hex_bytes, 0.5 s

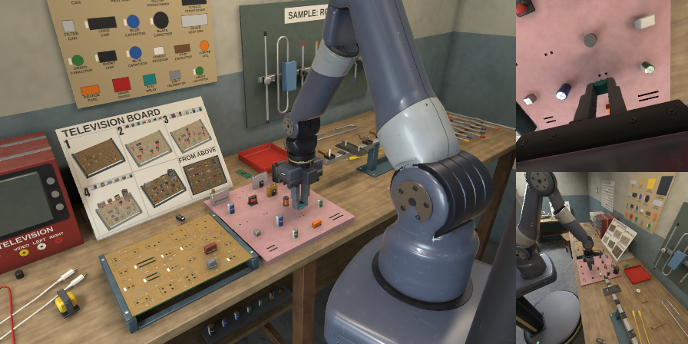R 91 522 799, 0 100 1, 82 0 57, 19. Base. Camera 564, -2 47 88, 100 4 0

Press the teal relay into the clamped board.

74134468A800800800FFF800800800
